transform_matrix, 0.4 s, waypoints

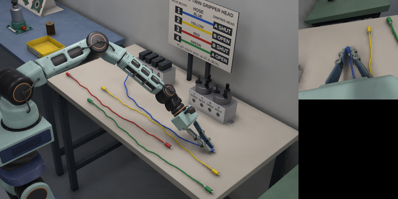R 625 -422 22, 19 -75 -63, -97 -25 0, 15. Base. Camera -407 -1231 1156, 54 62 -57, 75 -66 0
matrix: 0.159 -0.969 0.187 0.625 -0.614 -0.245 -0.750 -0.422 0.773 0.005 -0.634 0.022; gripper: 0.015
base: 0.000 0.000 0.000

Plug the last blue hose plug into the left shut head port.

matrix: 0.170 -0.965 0.199 0.625 -0.611 -0.262 -0.747 -0.420 0.773 0.005 -0.634 0.043; gripper: 0.000
